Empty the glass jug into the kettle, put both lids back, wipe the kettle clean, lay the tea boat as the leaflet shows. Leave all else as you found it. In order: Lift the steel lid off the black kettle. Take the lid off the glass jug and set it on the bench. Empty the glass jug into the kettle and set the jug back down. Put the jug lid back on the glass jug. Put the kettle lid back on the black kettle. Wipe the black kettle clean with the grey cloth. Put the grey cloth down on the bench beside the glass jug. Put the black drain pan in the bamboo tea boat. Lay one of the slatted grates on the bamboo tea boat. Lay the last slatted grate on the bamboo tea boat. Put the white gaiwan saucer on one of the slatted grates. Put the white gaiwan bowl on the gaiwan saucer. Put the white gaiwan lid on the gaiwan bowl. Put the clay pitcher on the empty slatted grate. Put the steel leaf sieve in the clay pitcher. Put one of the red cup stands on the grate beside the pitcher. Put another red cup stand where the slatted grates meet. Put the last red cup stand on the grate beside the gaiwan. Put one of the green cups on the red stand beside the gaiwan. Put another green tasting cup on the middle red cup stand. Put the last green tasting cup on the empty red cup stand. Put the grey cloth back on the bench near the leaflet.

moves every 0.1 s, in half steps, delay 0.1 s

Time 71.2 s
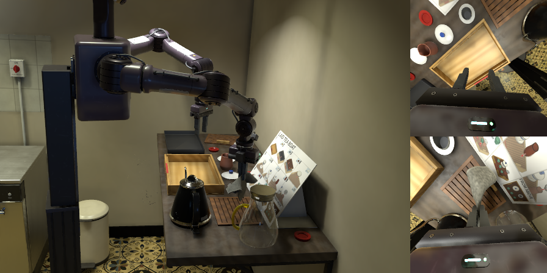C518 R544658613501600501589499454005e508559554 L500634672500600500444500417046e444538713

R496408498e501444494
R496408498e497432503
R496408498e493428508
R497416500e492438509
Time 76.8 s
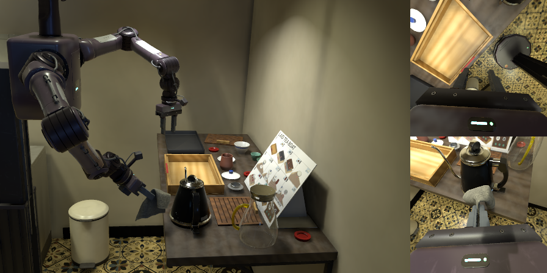C518 R459666570564567538553498415004e418574478 L464633665500600500430500429046e410538708

R472572494512504486500e487574531
R484556500507500492500e489552524
R494526502502500496500
hold
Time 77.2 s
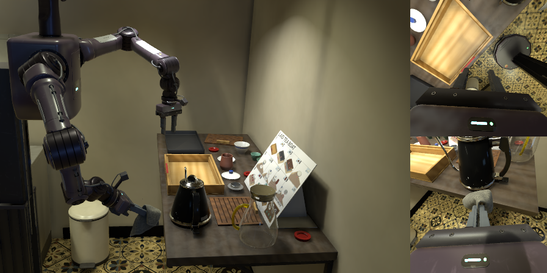C518 R454679568571557542551500414004e415589484 L464633665500600500430500429046e410538708

R498498501
hold
hold
hold
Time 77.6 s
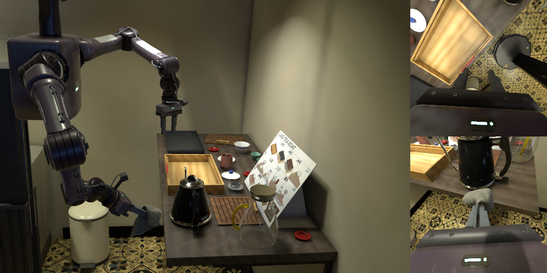C518 R454679568571557541550500414004e415590484 L464633665500600500430500429046e410538708

L496498498
hold
hold
hold
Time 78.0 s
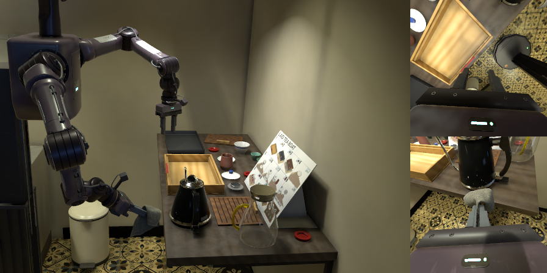C518 R454679568571557541550500414004e415590484 L464633665500600500430500429046e410538708

hold
hold
hold
hold
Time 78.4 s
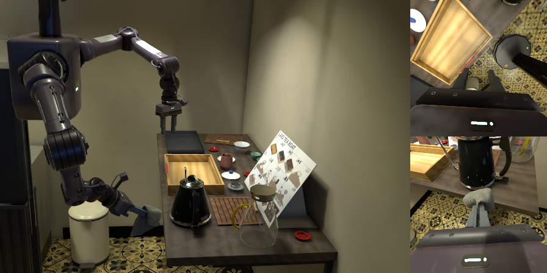C518 R454679568571557541551500414004e415590484 L464633665500600500430500429046e410538708

hold
hold
hold
R514510530506514501500
